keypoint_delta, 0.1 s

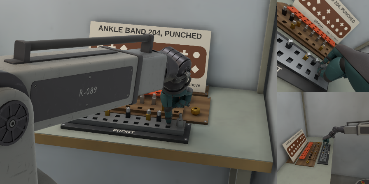R 101 570 1121, 1 100 3, 22 -3 97, 0, tips 15 39 122, 15 64 122, 7 32 71, -8 29 65, -17 31 56. Base. Camera 604, 1 41 91, 100 -3 0

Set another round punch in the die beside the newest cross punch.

R500500500499501496501500504t500495500i499504501m500500502r500500500l500500501
